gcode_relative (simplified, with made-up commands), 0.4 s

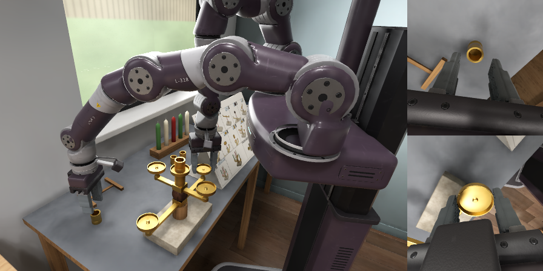R 272 -45 136, 0 0 -100, -93 -36 0, 53. L 582 111 75, 0 0 -100, -2 100 0, 44. Base. Camera 216 614 582, 8 -89 -44, -99 -12 5

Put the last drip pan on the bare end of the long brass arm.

T1 G91 G1 X-0.2 Y0.7 Z-2.8 A0.0 B0.0 C0.0 S43.2
